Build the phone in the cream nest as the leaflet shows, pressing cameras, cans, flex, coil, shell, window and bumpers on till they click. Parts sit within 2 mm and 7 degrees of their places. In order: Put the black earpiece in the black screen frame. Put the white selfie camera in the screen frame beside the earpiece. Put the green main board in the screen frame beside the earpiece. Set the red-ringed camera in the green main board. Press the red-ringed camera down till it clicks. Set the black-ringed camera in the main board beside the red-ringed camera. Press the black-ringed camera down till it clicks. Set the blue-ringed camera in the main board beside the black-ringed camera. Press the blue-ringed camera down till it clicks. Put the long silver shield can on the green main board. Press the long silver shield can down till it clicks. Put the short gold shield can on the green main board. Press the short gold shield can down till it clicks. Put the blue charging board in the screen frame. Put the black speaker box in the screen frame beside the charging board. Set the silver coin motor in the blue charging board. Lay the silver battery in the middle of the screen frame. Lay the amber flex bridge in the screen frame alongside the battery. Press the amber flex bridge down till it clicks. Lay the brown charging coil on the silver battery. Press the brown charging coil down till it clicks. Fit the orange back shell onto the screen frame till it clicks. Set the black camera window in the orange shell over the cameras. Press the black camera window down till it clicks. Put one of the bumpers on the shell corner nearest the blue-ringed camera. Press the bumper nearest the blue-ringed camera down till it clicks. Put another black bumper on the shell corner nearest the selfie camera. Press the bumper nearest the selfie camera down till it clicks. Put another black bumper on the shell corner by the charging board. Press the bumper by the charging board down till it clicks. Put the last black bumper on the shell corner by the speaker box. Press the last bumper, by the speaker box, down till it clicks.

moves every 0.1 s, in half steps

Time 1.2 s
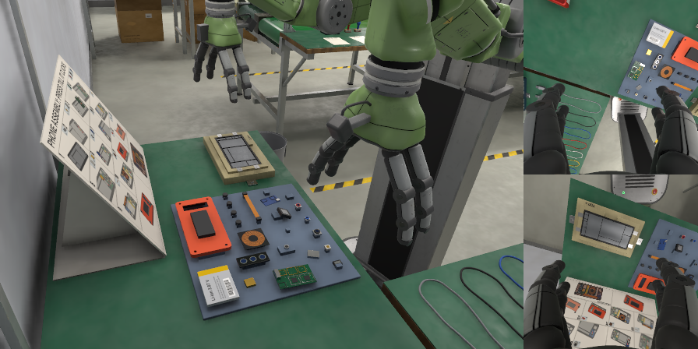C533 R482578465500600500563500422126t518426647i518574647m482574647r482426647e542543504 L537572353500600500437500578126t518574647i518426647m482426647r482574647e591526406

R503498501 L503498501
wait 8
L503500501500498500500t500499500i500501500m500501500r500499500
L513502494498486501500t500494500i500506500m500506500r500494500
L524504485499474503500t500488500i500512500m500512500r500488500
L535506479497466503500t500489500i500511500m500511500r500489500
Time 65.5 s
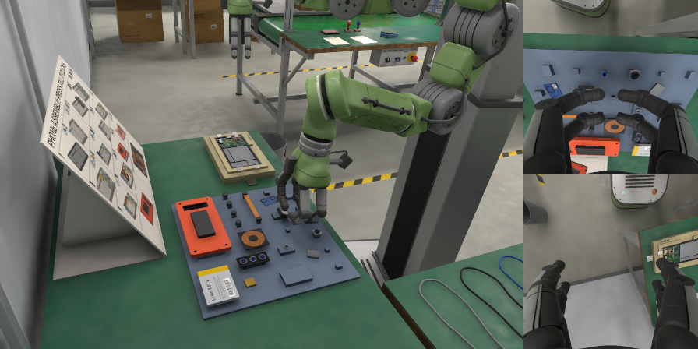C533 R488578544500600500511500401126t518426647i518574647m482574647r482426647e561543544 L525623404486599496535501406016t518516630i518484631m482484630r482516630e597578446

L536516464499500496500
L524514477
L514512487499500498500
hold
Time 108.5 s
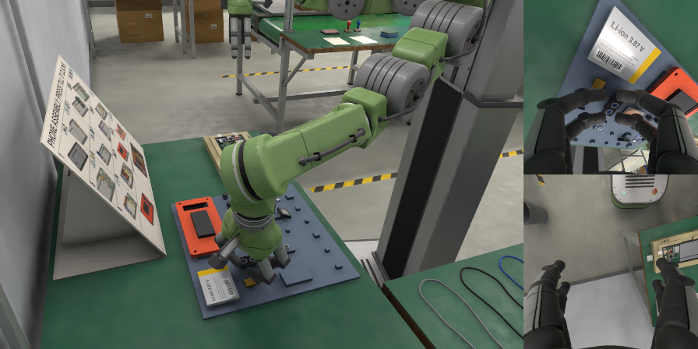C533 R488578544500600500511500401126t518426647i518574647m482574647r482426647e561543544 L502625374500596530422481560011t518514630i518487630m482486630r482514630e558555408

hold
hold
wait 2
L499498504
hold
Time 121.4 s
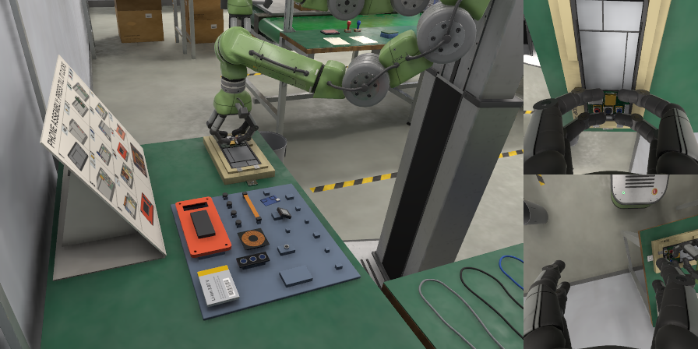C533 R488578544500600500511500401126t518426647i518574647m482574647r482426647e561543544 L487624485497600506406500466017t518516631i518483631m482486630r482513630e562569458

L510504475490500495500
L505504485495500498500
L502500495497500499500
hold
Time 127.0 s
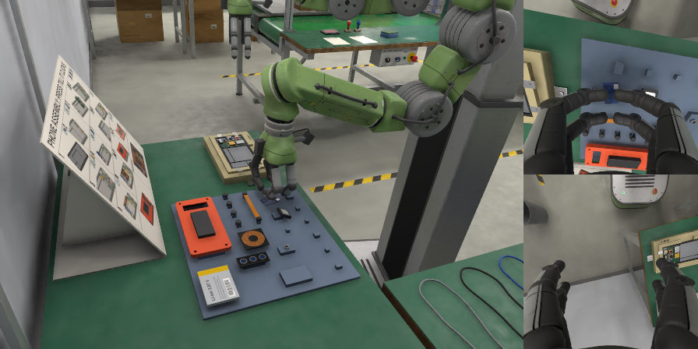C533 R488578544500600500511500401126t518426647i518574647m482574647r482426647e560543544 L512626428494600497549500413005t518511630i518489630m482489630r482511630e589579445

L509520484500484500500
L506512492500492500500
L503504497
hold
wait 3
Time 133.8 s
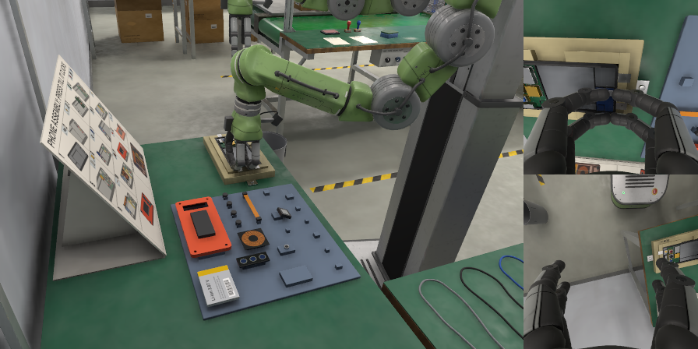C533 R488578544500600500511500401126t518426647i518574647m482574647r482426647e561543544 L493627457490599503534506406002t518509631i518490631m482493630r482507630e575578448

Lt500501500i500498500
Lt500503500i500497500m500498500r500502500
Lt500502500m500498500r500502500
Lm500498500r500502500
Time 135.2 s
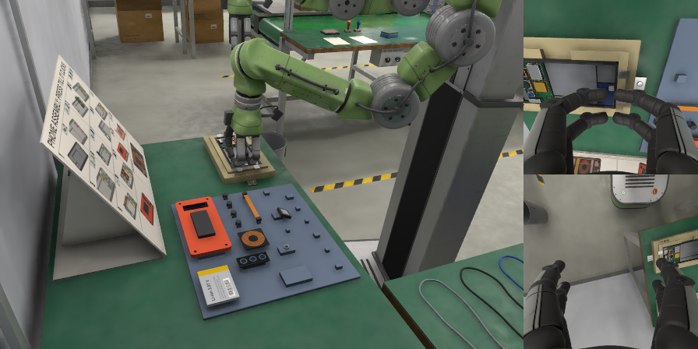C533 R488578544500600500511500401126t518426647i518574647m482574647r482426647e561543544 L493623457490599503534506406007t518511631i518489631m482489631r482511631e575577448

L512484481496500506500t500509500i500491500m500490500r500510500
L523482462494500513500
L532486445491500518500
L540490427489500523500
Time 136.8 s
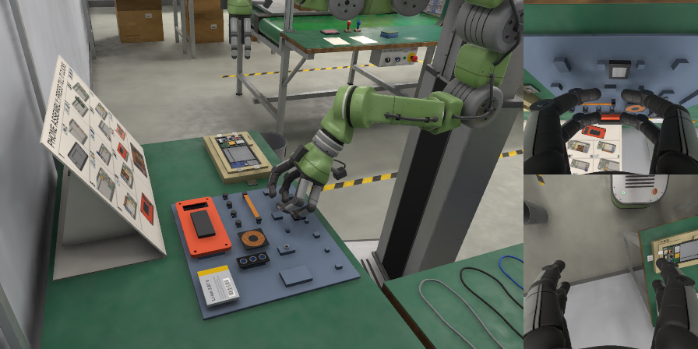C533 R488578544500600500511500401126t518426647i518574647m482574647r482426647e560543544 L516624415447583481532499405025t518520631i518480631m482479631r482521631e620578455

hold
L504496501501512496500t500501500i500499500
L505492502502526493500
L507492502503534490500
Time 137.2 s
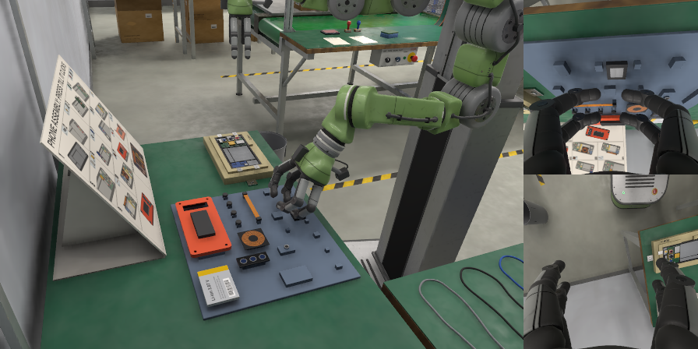C533 R488578544500600500511500401126t518426647i518574647m482574647r482426647e560543544 L517624415448584484527498404026t518521631i518479631m482479631r482521631e619579456

L507494502502538489500e468512499
L507498502500538489500i500500499
L507498502500536489500
L508498504500536487500
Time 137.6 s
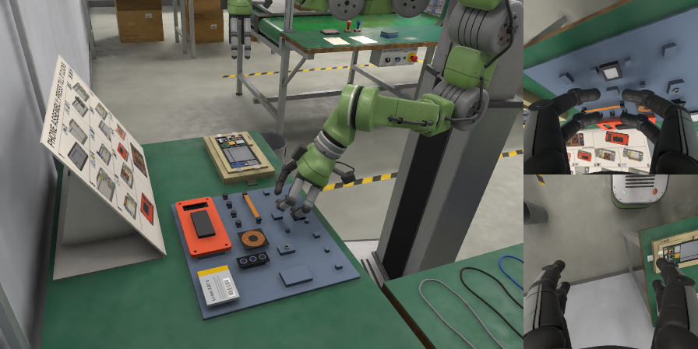C533 R488578544500600500511500401126t518426647i518574647m482574647r482426647e560543544 L518623416453588500497498400026t518521631i518479631m482479631r482521631e613580455

L510500503500538487500
L507500502498538488500
L507500502498538488500
L506500504496538489500
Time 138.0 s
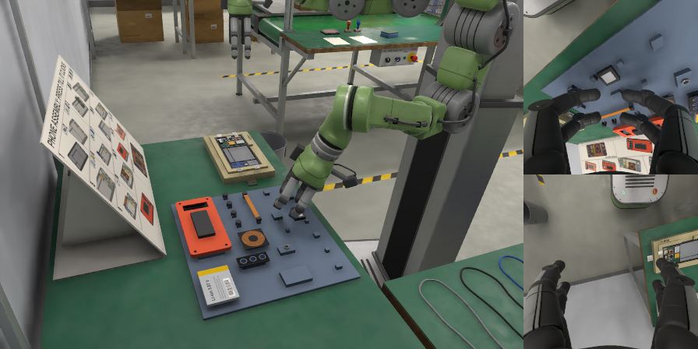C533 R488578544500600500511500401126t518426647i518574647m482574647r482426647e560543544 L520624417461592509474499404026t518521631i518479630m482479631r482521631e606581452

L508500504496536489500
L508500504496536489500
L508502504495538491500
L508502504495538491500
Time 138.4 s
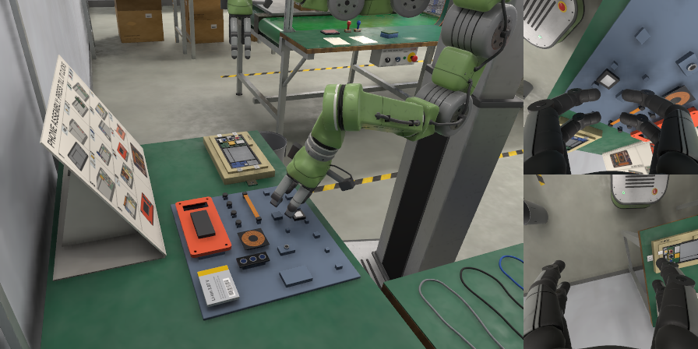C533 R488578544500600500511500401126t518426647i518574647m482574647r482426647e560543544 L521624418472595516446499416026t518521631i518479630m482479631r482521631e602581449

L508502504492536490500
L506502504492536490500
L506504506493538492500
L506502506491538493500
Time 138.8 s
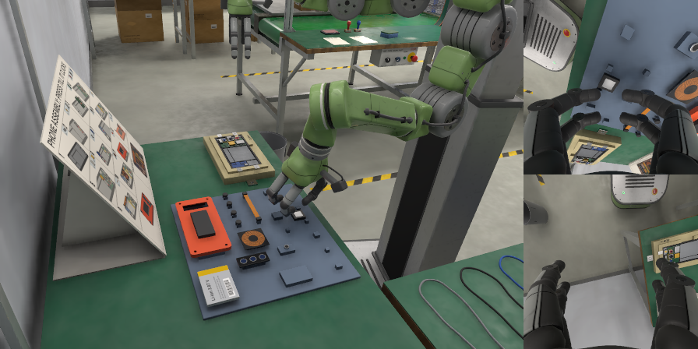C533 R488578544500600500511500401126t518426647i518574647m482574647r482426647e560543544 L522625419483597518425499433026t518521631i518479630m482479631r482521631e598580446

L508504506491536493500
L508504506491536493500
L508506504492536494500
L508508504490534497500
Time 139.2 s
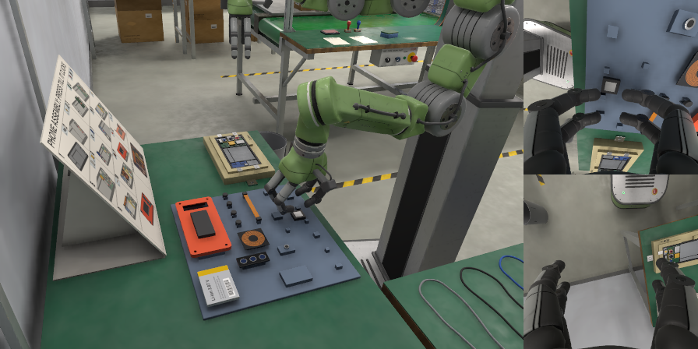C533 R488578544500600500511500401126t518426647i518574647m482574647r482426647e560543544 L524626419492599515412500452026t518521631i518479630m482479631r482521631e596579445

L508510504490530497500
L506506504495518498500
hold
hold
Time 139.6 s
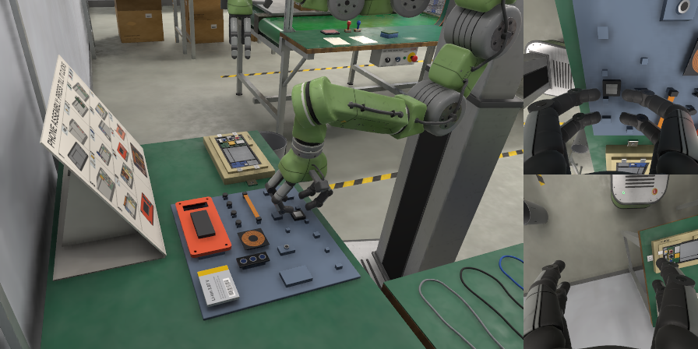C533 R488578544500600500511500401126t518426647i518574647m482574647r482426647e560543544 L525628420496599511405500468026t518521631i518479630m482479631r482521631e596579445

L500504500
L500510500
L500512500
L502508499
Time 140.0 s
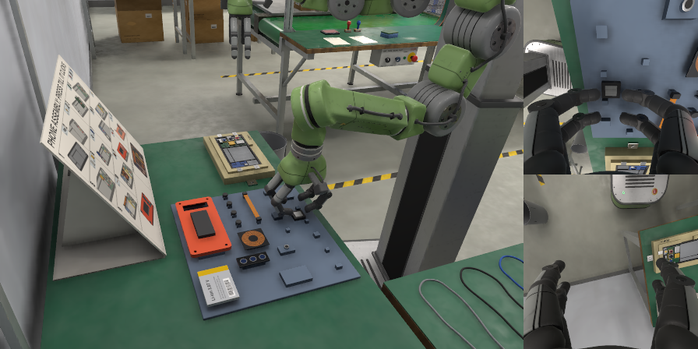C533 R488578544500600500511500401126t518426647i518574647m482574647r482426647e560543544 L525629420496599511405500468026t518521631i518479630m482479631r482521631e596579445

L502506499
hold
hold
hold
Lt500495500i500505500m500505500r500495500
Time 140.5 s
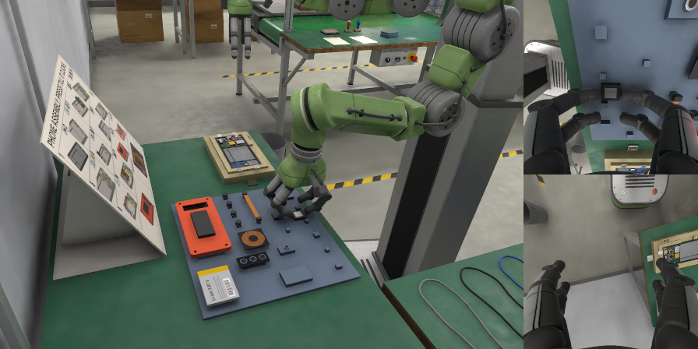C533 R488578544500600500511500401126t518426647i518574647m482574647r482426647e560543544 L525630420496599511405500468026t518521631i518479630m482479631r482521631e596579445

hold
Lt500498500i500502500m500502500r500498500
L503500501t500499498i500503498m500503498r500497498
Li500503498
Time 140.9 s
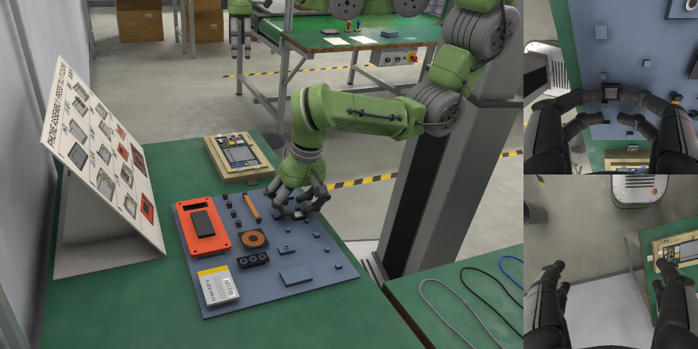C533 R488578544500600500511500401126t518426647i518574647m482574647r482426647e560543544 L525630420496599511405500468020t518518631i518482630m482484630r482516630e596579445

Lt500498499
Li500503499
Lm500501500r500499500
hold
L501494502
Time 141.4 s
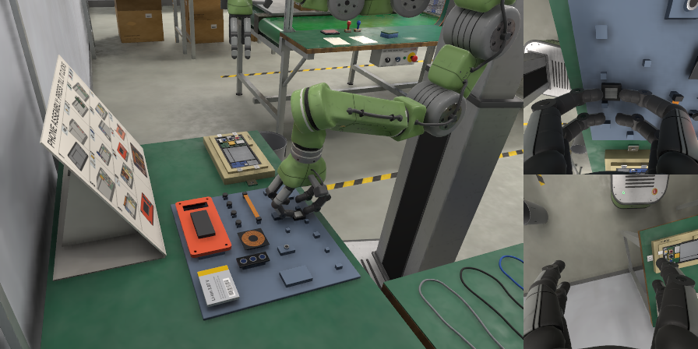C533 R488578544500600500511500401126t518426647i518574647m482574647r482426647e560543544 L525630420496599511405500468020t518518631i518482630m482486629r482514629e596579445

L499484503
L494476513501500502500
L484472533
L472472552501500504500
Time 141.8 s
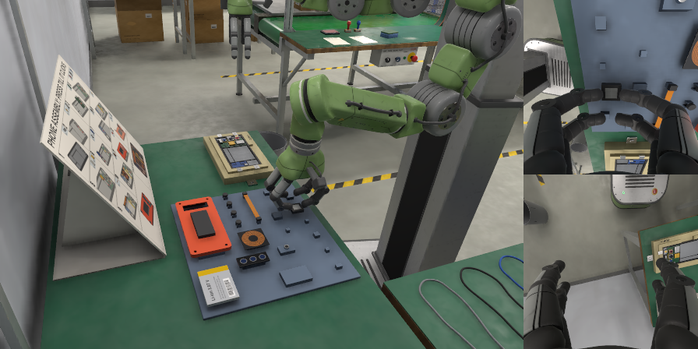C533 R488578544500600500511500401126t518426647i518574647m482574647r482426647e560543544 L523626423495599511405499468020t518518631i518482630m482486629r482514629e596579445

L462474568503498503500
L458480580504498505500
L454484588504498505500
L454486592504498505500
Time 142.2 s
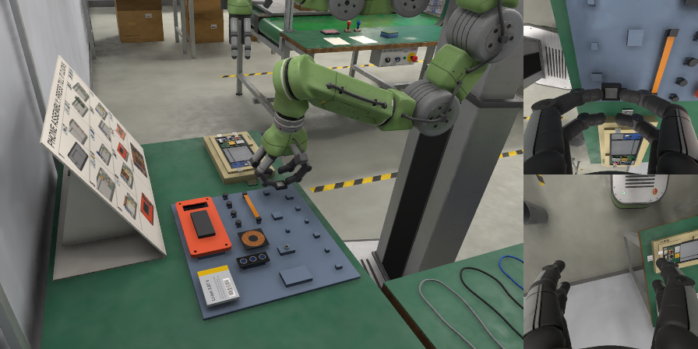C533 R488578544500600500511500401126t518426647i518574647m482574647r482426647e560543544 L515623436493599512406497467020t518518631i518482630m482486629r482514629e592579445

L454488592504498505500
L457492589504500505500
L462496581505500507500
L469502568
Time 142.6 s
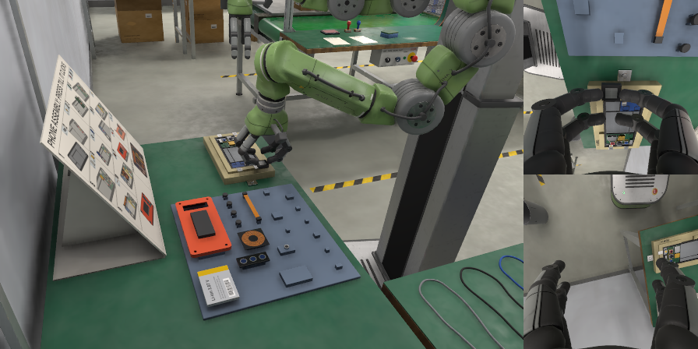C533 R488578544500600500511500401126t518426647i518574647m482574647r482426647e560543544 L504621457489598514406495466020t518518631i518482630m482486629r482514629e586579446

L475506555504498505500
L482510540
L490510525
L494508513
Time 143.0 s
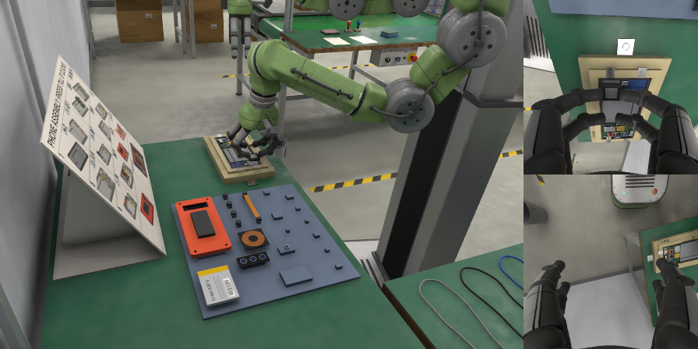C533 R488578544500600500511500401126t518426647i518574647m482574647r482426647e560543544 L500623466487598515406493465020t518518631i518482630m482486629r482514629e582579448

hold
L502502499501500502500
hold
hold
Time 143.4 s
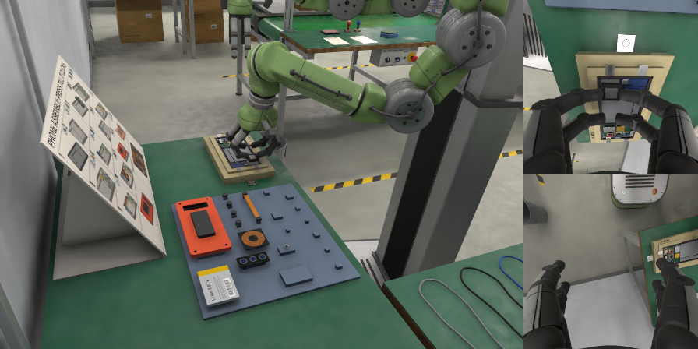C533 R488578544500600500511500401126t518426647i518574647m482574647r482426647e560543544 L499623467487598515406493465020t518518631i518482630m482486629r482514629e583579448

L502504499
L502508499499500503500
L502508499
L504506499
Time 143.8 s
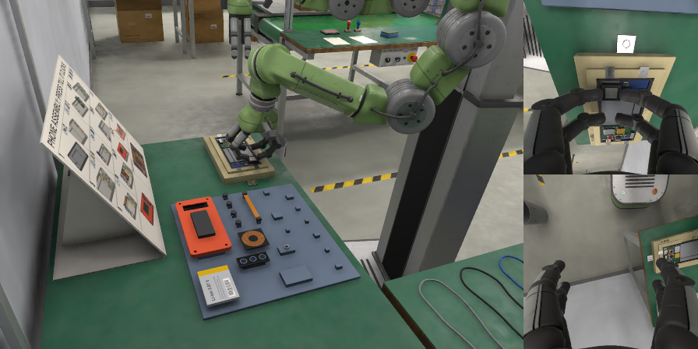C533 R488578544500600500511500401126t518426647i518574647m482574647r482426647e560543544 L499625467486598515407492465020t518518631i518482630m482486629r482514629e583580448

hold
hold
L503500497
L505500496499500498500
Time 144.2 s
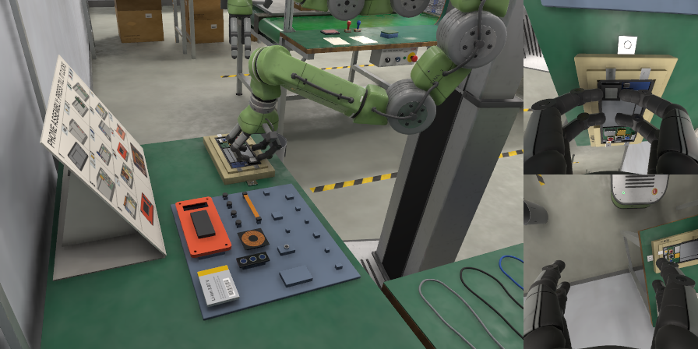C533 R488578544500600500511500401126t518426647i518574647m482574647r482426647e560543544 L500625466486598515407492465020t518518631i518482630m482486629r482514629e584580448

L504500499498500494500
L501502502494500489500t500497499i500504499m500501500r500499500
L501502502494500487500
L501502502494500489500
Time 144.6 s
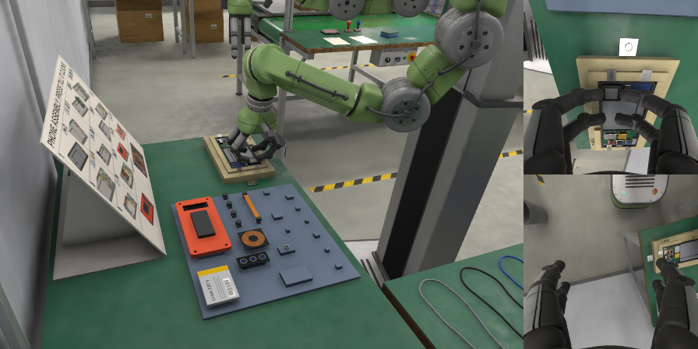C533 R488578544500600500511500401126t518426647i518574647m482574647r482426647e560543544 L500626466492599512406497466020t518518631i518482631m482486629r482514629e580579449

hold
L500500500499500498500
hold
hold
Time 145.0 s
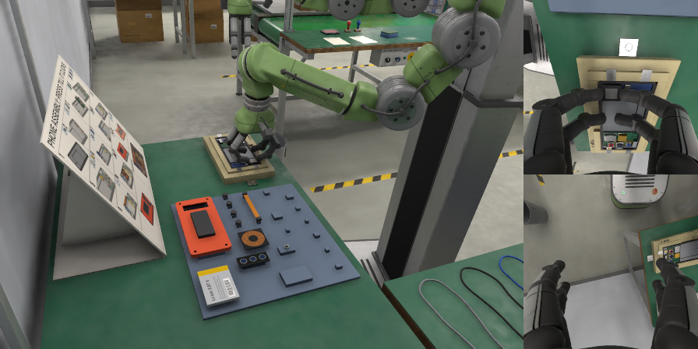C533 R488578544500600500511500401126t518426647i518574647m482574647r482426647e561543544 L500626466495599511406499466020t518518631i518482631m482487629r482513629e578578449

hold
Li500503499
Lt500499500i500501500
Lt500501500i500499500m500499500r500501500
Lt500502500m500498500r500502500
Lt500503500i500498500m500497500r500503500
Lt500503500i500497500m500497500r500503500
Lt500503500i500498500
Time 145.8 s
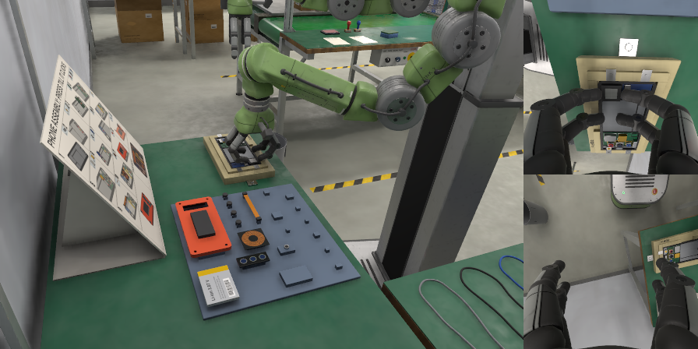C533 R488578544500600500511500401126t518426647i518574647m482574647r482426647e560543544 L500626466495599511406499466024t518521631i518480631m482484629r482516629e578578449

hold
L502498499t500502500
L502492499t500501500
L502484499t500499500m500498500r500502500
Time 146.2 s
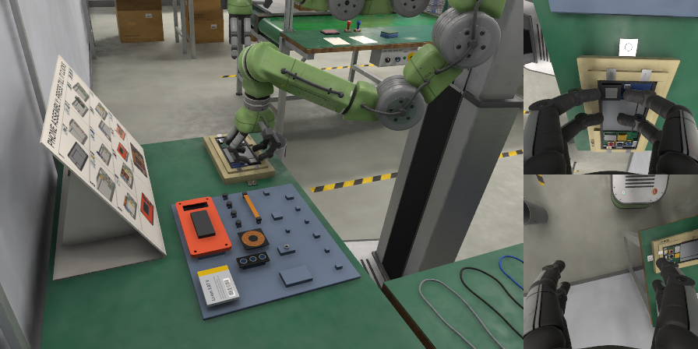C533 R488578544500600500511500401126t518426647i518574647m482574647r482426647e560543544 L500625466495599511406499466028t518523631i518479631m482483629r482517629e578578449

L502482499t500498500m500497501r500503501
L502484499
L503490501m500498501r500502501
hold
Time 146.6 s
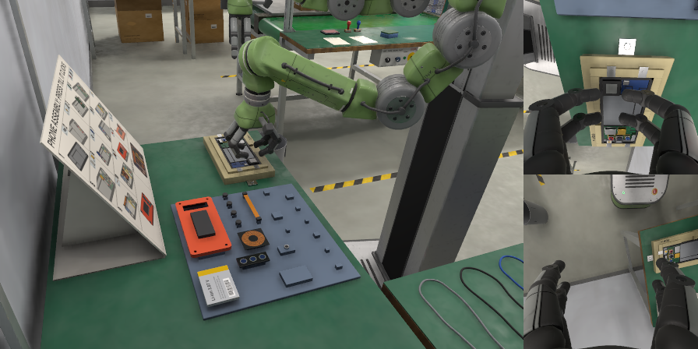C533 R488578544500600500511500401126t518426647i518574647m482574647r482426647e560543544 L500623466495599511406499466026t518521631i518479631m482480630r482520630e578578449

L500498500
hold
L501496497t500496500i500503500m500502501r500498501
L499490492t500494500i500505500m500504501r500496501
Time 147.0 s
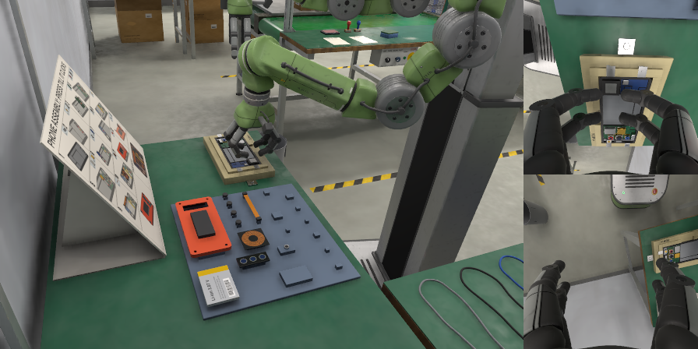C533 R488578544500600500511500401126t518426647i518574647m482574647r482426647e560543544 L500623466495599511406499466024t518520631i518480631m482480630r482520630e578577449

L495482480i500505500m500505500r500495500
L491480461t500496500i500505500m500505500r500495500
L486482441t500502499i500501499m500501499r500499499
L481486422t500500499i500504498m500504498r500496498e479496482
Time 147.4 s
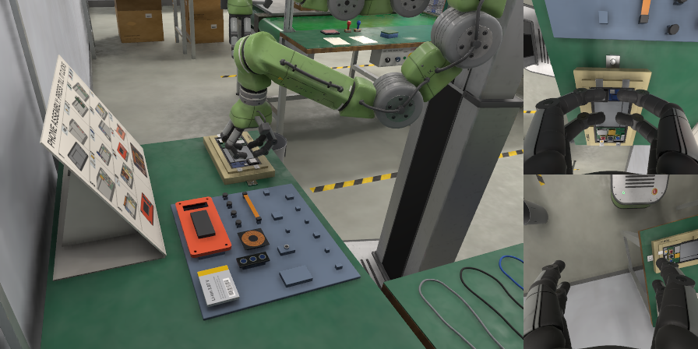C533 R488578544500600500511500401126t518426647i518574647m482574647r482426647e560543544 L497619457495599511406499466015t518516630i518485630m482485630r482515630e576576448

L480490407t500499500i500501500m500502500r500498500e477496476
L488496398t500499500i500502500m500502500r500498500e480494473
L497498395499500498500t500496498i500506498m500505498r500495498e484492472
L507500394t500499500i500501500m500501500r500499500e490496472
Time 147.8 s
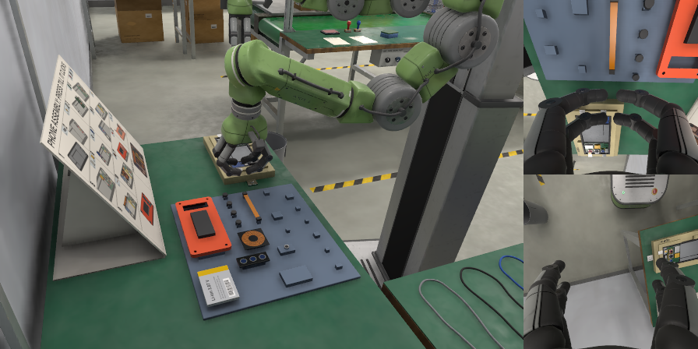C533 R488578544500600500511500401126t518426647i518574647m482574647r482426647e560543544 L495618436495599512406500466007t518513629i518490629m482489629r482511629e572575442

L516502395t500499501i500498501m500499501r500502501
L528504397r500503502
L537504400i500498501m500498501
L546508406
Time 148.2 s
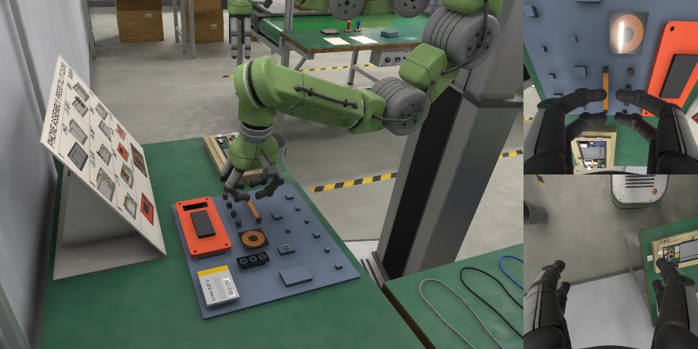C533 R488578544500600500511500401126t518426647i518574647m482574647r482426647e561543544 L501619414495599512406499466010t518513631i518487631m482487630r482513631e573575437

L553510409
L557514421
L555516432
L547518446
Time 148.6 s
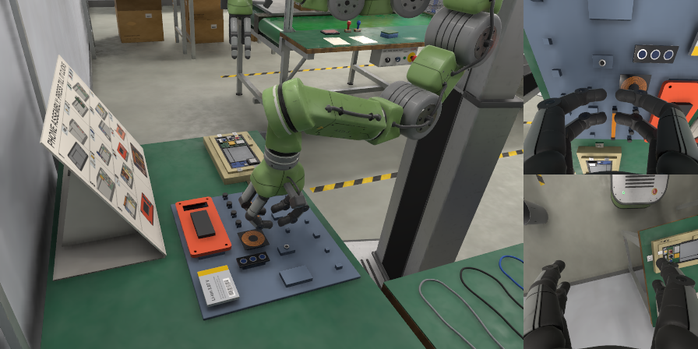C533 R488578544500600500511500401126t518426647i518574647m482574647r482426647e560543544 L512622399495599512406499466010t518513631i518487631m482487631r482513631e578575433

L539518459
L527518474499500498500
L516518486
hold
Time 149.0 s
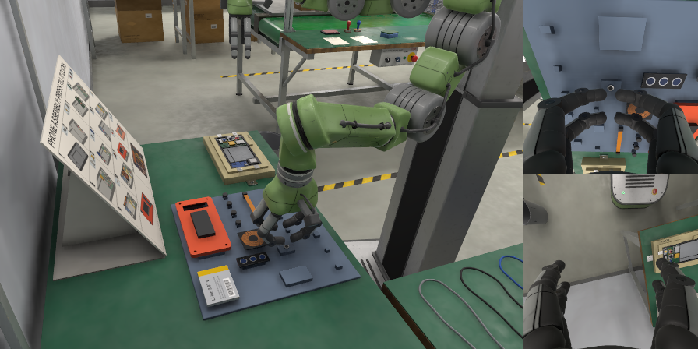C533 R488578544500600500511500401126t518426647i518574647m482574647r482426647e560543544 L517626393496599512406500466010t518513631i518487631m482487631r482513631e580576432

hold
L503498501
hold
hold
hold
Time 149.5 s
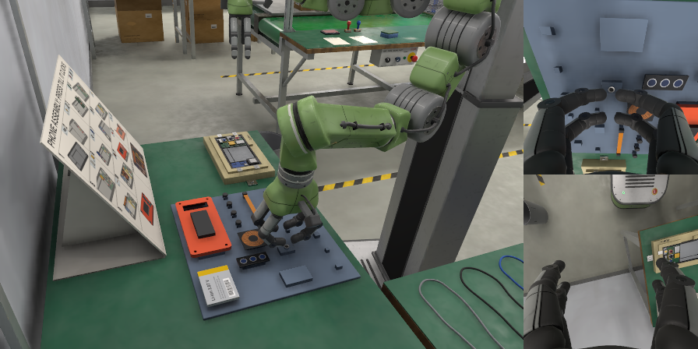C533 R488578544500600500511500401126t518426647i518574647m482574647r482426647e560543544 L517626393496599511406500466010t518513631i518487631m482487631r482513631e580576433

L500504500
L500510500
L501512502
L501508502
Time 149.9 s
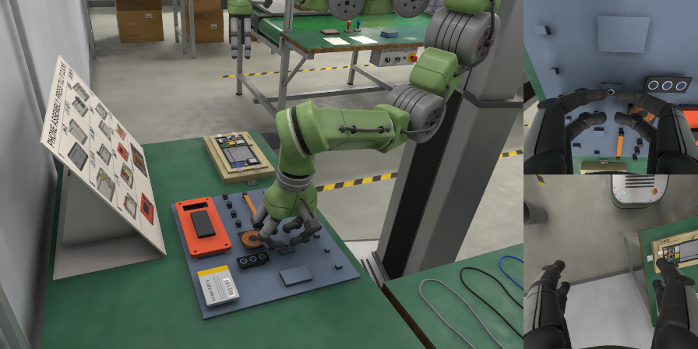C533 R488578544500600500511500401126t518426647i518574647m482574647r482426647e560543544 L517628393496599512406500466010t518513631i518487631m482487631r482513631e580577433

L501506502
hold
hold
hold
Lt500494500i500505500m500505500r500495500
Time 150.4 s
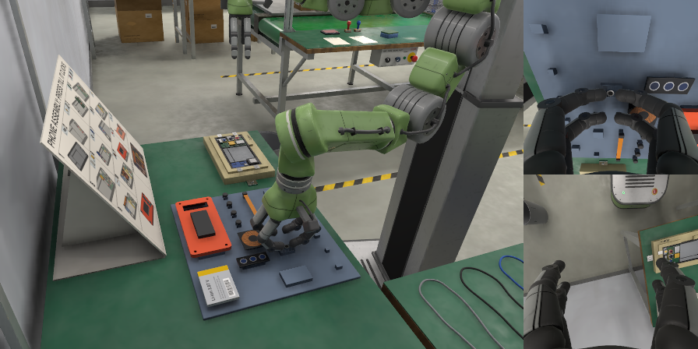C533 R488578544500600500511500401126t518426647i518574647m482574647r482426647e560543544 L517629393496599511406500466010t518513631i518487631m482487631r482513631e580577433

hold
Lt500495500i500505500m500505500r500495500
Lt500501500i500501500m500505500r500495500
Lt500500498i500503498m500501499r500499499
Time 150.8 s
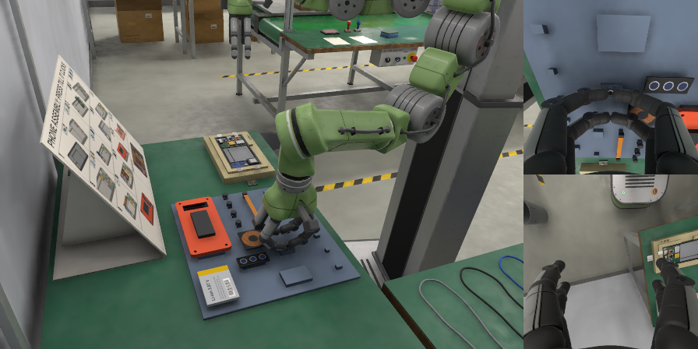C533 R488578544500600500511500401126t518426647i518574647m482574647r482426647e560543544 L517629393496599511406500466004t518510631i518489632m482493631r482507631e580577433

Lt500499498r500499498
Lt500497499i500503499m500501499
Lr500498499
Li500503499
Lt500498499i500504498r500499500
hold
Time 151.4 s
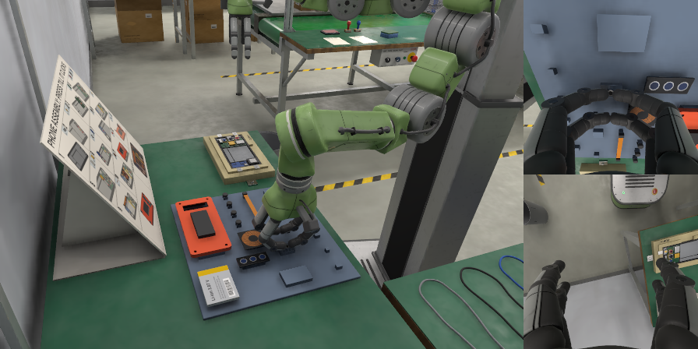C533 R488578544500600500511500401126t518426647i518574647m482574647r482426647e560543544 L517629393496599511406500466004t518509631i518489632m482493630r482507630e580577433

L503494501
L499482503501498502500
L489472512501492502500
L474466530502484499500
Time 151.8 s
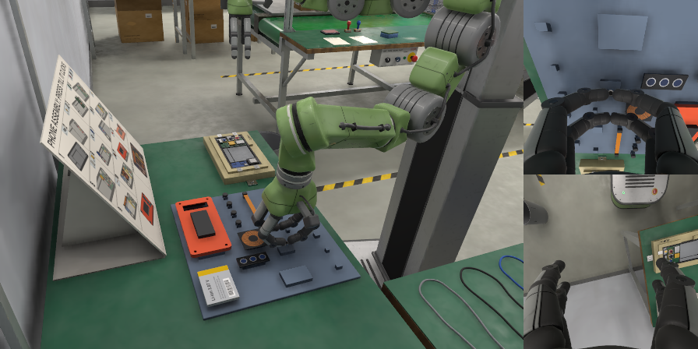C533 R488578544500600500511500401126t518426647i518574647m482574647r482426647e560543544 L516626394495599512407500463004t518509631i518490632m482493630r482507630e580576433

L458468551502476499500
L446472565503468501500
L442478577505462502500
L444482583505462502500
